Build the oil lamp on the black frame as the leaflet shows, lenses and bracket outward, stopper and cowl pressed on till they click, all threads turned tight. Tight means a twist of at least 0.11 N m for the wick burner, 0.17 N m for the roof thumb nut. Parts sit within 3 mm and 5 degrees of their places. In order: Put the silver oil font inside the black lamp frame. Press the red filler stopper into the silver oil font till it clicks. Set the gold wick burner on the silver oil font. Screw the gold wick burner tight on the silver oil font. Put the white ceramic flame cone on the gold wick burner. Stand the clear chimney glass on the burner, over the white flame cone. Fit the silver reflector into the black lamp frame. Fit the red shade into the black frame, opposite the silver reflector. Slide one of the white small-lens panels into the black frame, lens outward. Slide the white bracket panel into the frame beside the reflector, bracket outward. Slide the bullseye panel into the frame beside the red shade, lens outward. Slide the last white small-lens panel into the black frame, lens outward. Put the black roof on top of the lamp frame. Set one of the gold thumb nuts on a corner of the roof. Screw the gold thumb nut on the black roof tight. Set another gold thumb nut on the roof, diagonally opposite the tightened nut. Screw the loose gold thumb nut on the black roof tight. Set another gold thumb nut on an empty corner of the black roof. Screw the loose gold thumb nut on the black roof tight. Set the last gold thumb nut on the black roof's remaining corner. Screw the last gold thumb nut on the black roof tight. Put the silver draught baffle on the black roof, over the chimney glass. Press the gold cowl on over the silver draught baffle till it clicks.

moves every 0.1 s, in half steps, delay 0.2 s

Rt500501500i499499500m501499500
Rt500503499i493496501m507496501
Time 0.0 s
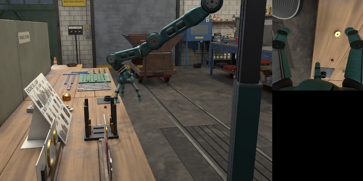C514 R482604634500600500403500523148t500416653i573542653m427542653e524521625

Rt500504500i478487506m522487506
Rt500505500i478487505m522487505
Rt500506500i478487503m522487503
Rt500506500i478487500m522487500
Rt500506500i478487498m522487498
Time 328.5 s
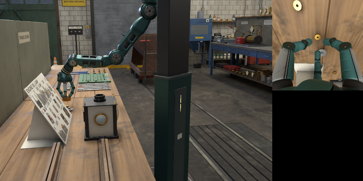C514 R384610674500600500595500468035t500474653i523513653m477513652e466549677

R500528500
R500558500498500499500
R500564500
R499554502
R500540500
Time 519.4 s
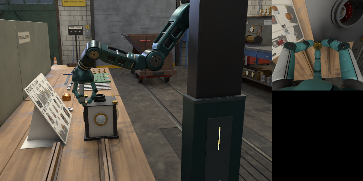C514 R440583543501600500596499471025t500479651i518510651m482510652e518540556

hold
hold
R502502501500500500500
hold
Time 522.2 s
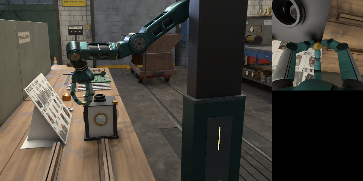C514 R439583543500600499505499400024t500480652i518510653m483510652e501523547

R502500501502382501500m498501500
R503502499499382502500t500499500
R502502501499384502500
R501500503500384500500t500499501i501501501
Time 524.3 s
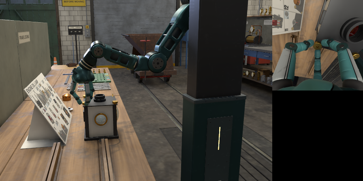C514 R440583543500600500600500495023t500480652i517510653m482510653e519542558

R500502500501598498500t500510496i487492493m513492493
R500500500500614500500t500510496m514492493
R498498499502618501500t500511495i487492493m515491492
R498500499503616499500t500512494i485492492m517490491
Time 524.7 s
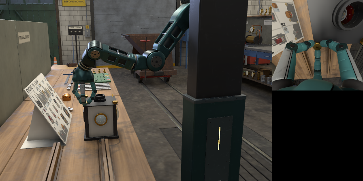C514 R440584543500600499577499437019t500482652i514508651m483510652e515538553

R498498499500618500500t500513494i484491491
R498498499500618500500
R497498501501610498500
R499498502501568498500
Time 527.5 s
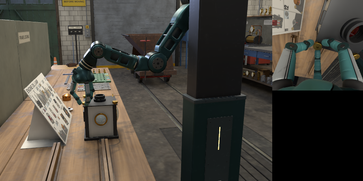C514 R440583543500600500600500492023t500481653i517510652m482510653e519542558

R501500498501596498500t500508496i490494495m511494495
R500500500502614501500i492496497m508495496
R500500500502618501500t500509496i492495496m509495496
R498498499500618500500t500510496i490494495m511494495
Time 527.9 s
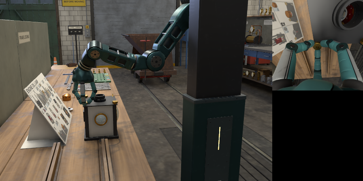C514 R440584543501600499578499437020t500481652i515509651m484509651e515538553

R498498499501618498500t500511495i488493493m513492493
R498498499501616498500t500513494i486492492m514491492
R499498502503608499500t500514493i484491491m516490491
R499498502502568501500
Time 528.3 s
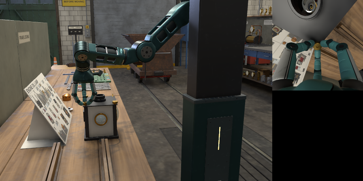C514 R440584543500600499499499400019t500482652i515509651m484509651e502524547

R499498502500524500500
hold
hold
R499498502500496500500t500508496i490494495m510494495
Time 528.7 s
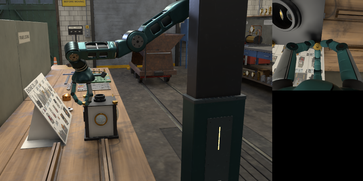C514 R440584543500600500470500405018t500482652i515509651m484509651e496517547

R499498502500492500500t500503499i497498499m503498499
R499498502500486500500t500499500i501500500m499500500
R499498502499476502500t500499500
R500500500497440501500t500498499i501501499m499501499
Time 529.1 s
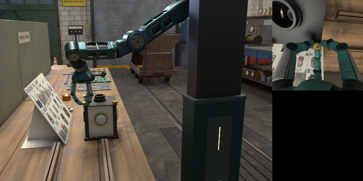C514 R440583543501600500475501403021t500481652i516509652m483510652e497518547

R500500500498402499500m498501499
R502500501500386500500t500499500i500500499m498501500
R502500501499382502500
R504500502499382502500
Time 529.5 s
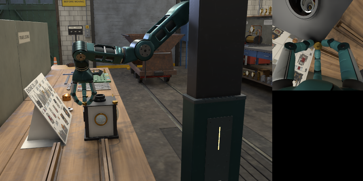C514 R439583543501600499547499412025t500479651i518510651m482511651e507531549

R502500501499384502500
R502502501499384502500t500499500i501501500
R499502502499392502500t500498500i502501501m499501501
R499500502499434502500
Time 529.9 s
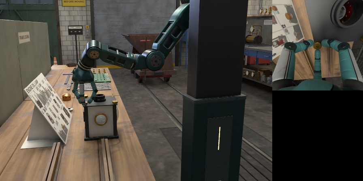C514 R440583543501600500596499471026t500479652i518510651m481511651e518541556

R500500500499476502500i502501501
R502502501500496500500t500499501
hold
R500500500t500502500i499499500m502499500
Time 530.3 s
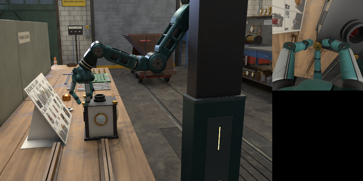C514 R440583543500600500600500501030t500476652i520512652m480511652e520542559

R500500500500504500500t500505500i497498500m504498500
R500500500500508500500t500505500
R501500498500514500500i497498500m499500500
R500500500501524498500t500502499i497498499m504498498
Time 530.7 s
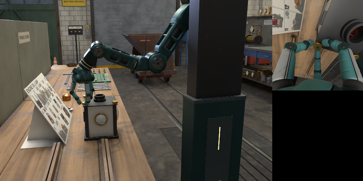C514 R440583543500600500600500496023t500481653i518510652m482510653e519542558

R502500501501560498500t500506496i493496496m509495495
R502500501500596500500t500506497m509495496
R500500500500612500500t500507497i494496497m509495496
R498498499500618500500t500508496i493496496m511494495
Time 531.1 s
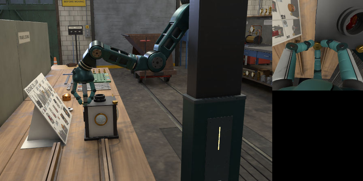C514 R440584543501600499584499446020t500481652i515509651m483510651e517540555

R498498499503618499500t500509496i491494495m512493494
R498498499503618499500t500511495i489493494m514492493
R498498499500618500500t500512495i487492493m515491492
R499498502500610500500t500513494i486492492m516490491
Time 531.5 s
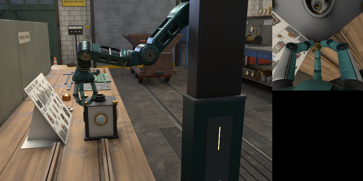C514 R440584543501600500522500402019t500482651i515509651m484509651e505528548

R499496502503566499500
R499496502501522498500i486491492
hold
hold
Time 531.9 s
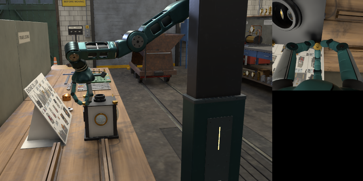C514 R440584543501600501470501405019t500482651i515509651m485509651e496517547

R499498502499496502500t500509496i489493495m512493494
R499498502499492502500t500503498i496498498m504497498
R499498502500486500500t500499500i500500499m499500500
R499498502500476500500t500499500i501500500
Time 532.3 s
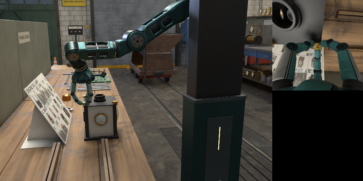C514 R440584543500600500474500404020t500481652i516509651m484509652e497518547

R500500500497440501500t500498500i501501500m499501500
R502500501497402501500
R504500502500386500500i500500499
R503500499500384500500
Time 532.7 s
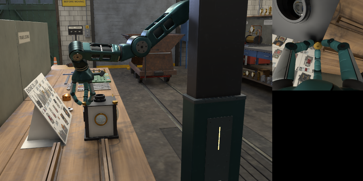C514 R439583543501600499516499401024t500479652i518510651m483510652e504527548

R503502499500382500500
R502502501499382502500t500499500m499500500
R501500503499384502500t500498500i501500501m498501500
R499500502499392502500
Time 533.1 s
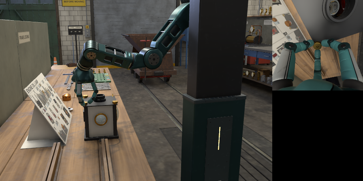C514 R440583543501600500587499451025t500479652i518510651m482510652e516539554

R499500502499432502500i502501501
Rt500499501
Rm499501501
Ri501501501
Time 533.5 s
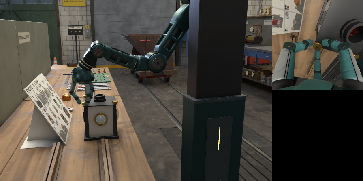C514 R440583543500600501600500501029t500477652i519511652m480511652e519542558

Rt500502500i499499501m501499501
R500500500498504499500t500505500i497498501m504497500
R500502500498508499500t500505500i496498500
R500500500500512500500t500503499i496498498m504497498
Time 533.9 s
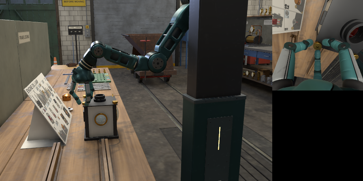C514 R440583543500600500600500499027t500479652i519511653m481511653e519542558

R501500498502524501500t500506497i491495495m510494495
R501500498501560498500t500507496i491495495m511494494
R500500500501596498500t500509496i490494495m512493494
R500500500500614500500t500510495i488493494m513492493
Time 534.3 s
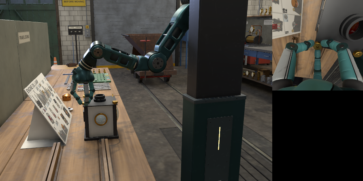C514 R440584543501600500597499475020t500481652i516509651m484509652e518541556

R501498498502618501500t500512495i487492493m515491492
R499498497502618501500t500513494i485491492m517490491
R498498499500616500500m518490490
R498498499501616498500i484491491
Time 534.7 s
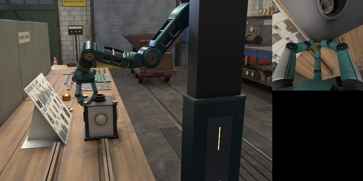C514 R440584543500600500542499409019t500482651i515509651m484509652e509532550

R500498500501610498500t500513494
R500498500501568498500
R499496502501524498500
Rt500511495i487492493m514491493
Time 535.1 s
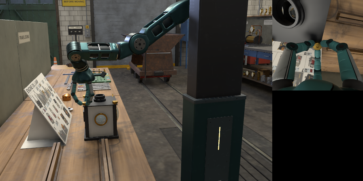C514 R440584543501600500470501405019t500482651i515509651m485509652e497517547

Rt500509496i489493494m512492494
Rt500508497i491494496m510494495
R499498502497496501500t500503499i497498499m504498498
R500498500499492502500t500499500i500500499m500500499
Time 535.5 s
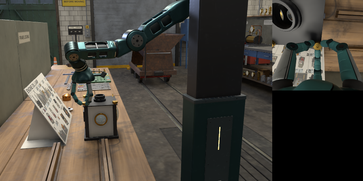C514 R440584543501600500470500405020t500482652i516509652m484509652e496516547

R500498500500486500500i501500500m499501500
R500500500500476500500t500498499i501500499
R500500500500440500500i501501500m498501500
R501502498498402499500t500498500
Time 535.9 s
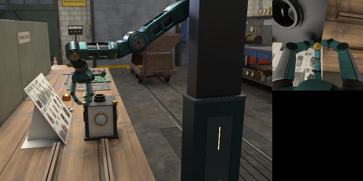C514 R439583543500600500481500402023t500480652i518510652m483510652e498519547

R502502501500386500500
R504500502499384502500i500500499
R504500502499384502500
R501500503499384502500i501500500
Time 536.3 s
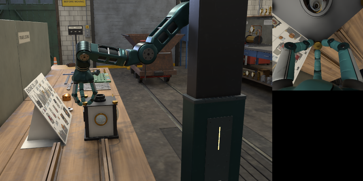C514 R440583543501600499557499418026t500479652i518511652m481511652e511534551

R501500503500382500500t500499500m499501500
R500500500499390502500i502501501
R497500501499434502500t500498501
R499500502499476502500
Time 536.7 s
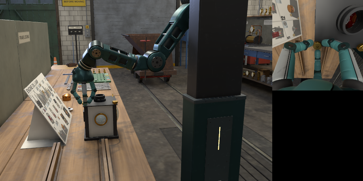C514 R440583543501600500600499490028t500478652i519511652m480511652e519541557

hold
hold
R503502499501506498500t500503500i499499501m502499501
R502502501501510498500t500505500i497498501m503498501
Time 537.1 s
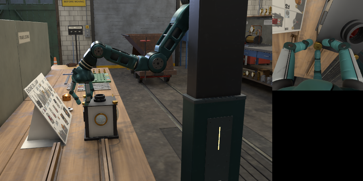C514 R439583543500600500600500501030t500476653i520512652m480512652e519542558

R500500500500514500500t500505500i496498500m504498500
R500500500500522500500t500503499i496498498m504498498
R500500500500558500500t500507497i491495496m509495495
R500500500500598500500t500508496i491495495m510494495
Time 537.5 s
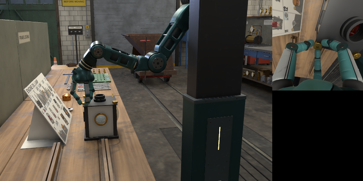C514 R440584543501600500599499484022t500481652i516509652m483510652e519542557

R500498500500614500500t500509496i490494495m512493494
R500498500501616498500t500510495i489493494m513492493
R498498499501618498500t500512494i487492493m515491492
R498498499502616501500t500513494i485491492m516490491
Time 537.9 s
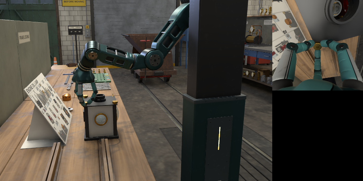C514 R440584543501600499562499421019t500482652i515509651m484509652e512535551

R498498499502616501500t500513494i484491491m517490491
R498498499501610498500
R499496502501568498500
R499496502500524500500
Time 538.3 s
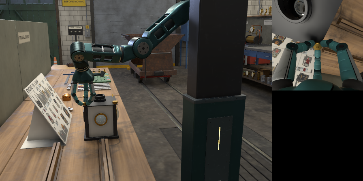C514 R440584543500600500480500402018t500482652i515509651m485509652e498519547

hold
hold
R499498502498494499500t500510495i488493493m513492493
R499498502498490499500t500503499i496497498m505497498
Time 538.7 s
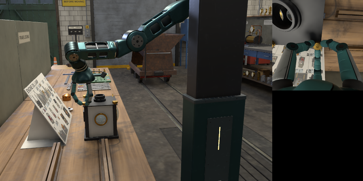C514 R440584543500600500469500405018t500482652i515509651m484509652e496517547

R500498500500486500500t500499500i501500500m499500500
R500498500499476502500t500499500
R500498500497440501500t500498500i501501500m499501500
R500500500498402499500t500498500i501501500m498501500
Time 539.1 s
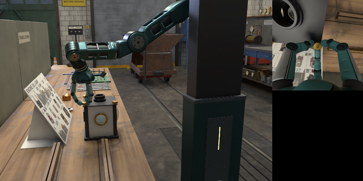C514 R440584543500600500481500402022t500481652i517510652m483510652e498520547

R502502501500386500500i501501499
R502500501499384502500
R502500501499384502500
R502500501499384502500t500499500i501500501m499501500
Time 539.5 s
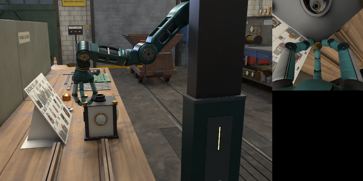C514 R439583543501600499557499418026t500479652i518511651m482511652e511534551

R502502501499382502500t500498500i501501501
R501500503499392502500m498501500
R499500502499432502500
Ri501501500
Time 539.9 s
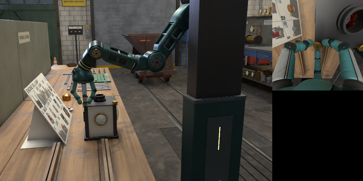C514 R440583543501600500600499490029t500477652i519511652m480511652e519541558

R500502500500496500500
hold
hold
R502500501500504500500t500502500i499499500m502499500
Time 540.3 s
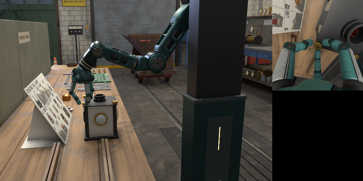C514 R439583543500600500600500501030t500477652i520512652m479512652e519542558

R502500501500510500500t500504500i497498500m504498500
R503500499500514500500t500504500
R500500500500524500500t500503500i497498500m503498500
R500500500501560498500t500502499i498499499m503498498
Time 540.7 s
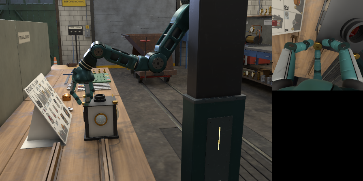C514 R440584543500600500600500495025t500480652i518511652m482510653e519542558

R500500500501596498500t500505498i494496497m508495496
R500500500500612500500t500506497i493496496m509495495
R500500500500618500500t500508496i492495496m510494495
R500498500501618498500t500509496i491495495m511494494
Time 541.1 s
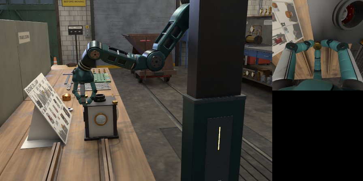C514 R440584543501600499578499437020t500481652i516509651m484509652e515538553

R498498499503616499500t500510495i489494494m513493493
R498498499503616499500t500511495i487493493m514491492
R500496500502610501500t500512494i486491492m516491491
R499496502500568500500
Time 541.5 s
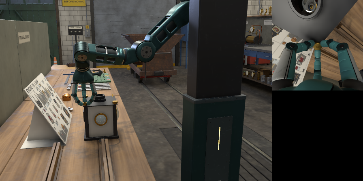C514 R440584543501600500500500400019t500482651i515509650m485509651e502524547

R499496502500524500500
R501496503500504500500t500510496i489493494m512492494
Rt500511495i487492493m514492493
Rt500509496i489493494m512493494
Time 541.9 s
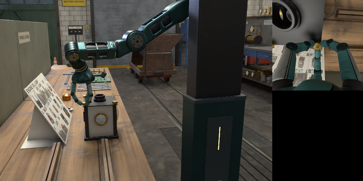C514 R440584543500600500469500405019t500482651i515509651m484509651e496517547

R499498502500496500500t500503499i496498499m504497498
R500496500500490500500t500499500i501500500m500500499
R500496500500486500500t500498500m499501500
R499498502497476501500t500498499i501501499
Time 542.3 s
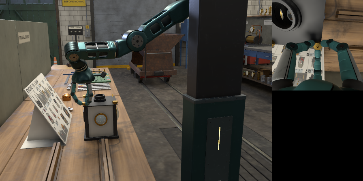C514 R440583543501600501474501404022t500481652i517510651m483510652e497517547

R500502500497440501500
R501502498500402500500m499500500
R503500499500386500500
R502500501499382502500
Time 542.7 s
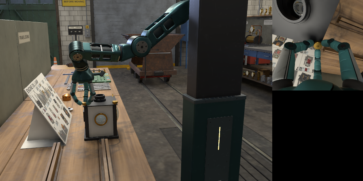C514 R439583543501600500527499404024t500479651i518510651m483510652e504527548

R503500503499382502500
R503500503499384502500
R501500503500384500500t500499501i500500501m499501500
R499502502500392500500i501501501
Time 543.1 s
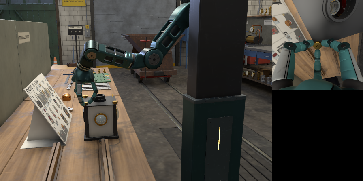C514 R440583543501600500587499450024t500479651i518510650m482510652e516539554

R497500501499432502500t500499501
R500500500i501501501m499501501
Rt500499500
hold
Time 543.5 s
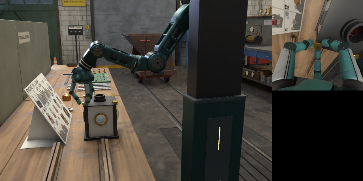C514 R439583543500600500600500501028t500478652i519511652m481511652e519542558

Rt500502500i499499500m502499500
R500500500500504500500t500504500i496498500m504498500
R500500500500508500500
R500500500500512500500t500501500i498499499m503498499
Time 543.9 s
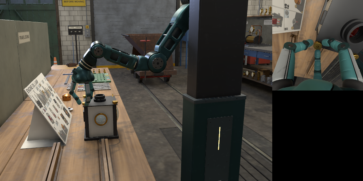C514 R440583543500600500600500499025t500479652i518510652m482511653e519542558

R500500500500524500500t500505498i493496496m508495496
R502502501500560500500t500509495i487493493m514492492
R500500500501598498500t500511494i486492492m515491491
R500500500501614498500t500511494m516491491
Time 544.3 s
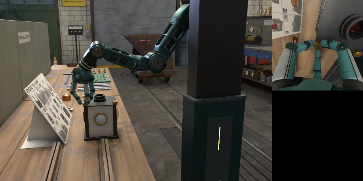C514 R440584543500600500597500475020t500481651i515509651m484509652e518541556

R500500500502618501500t500512494i486492492m517490490
R500498500502616501500m516490491
R498498499500616500500
R498498499500616500500
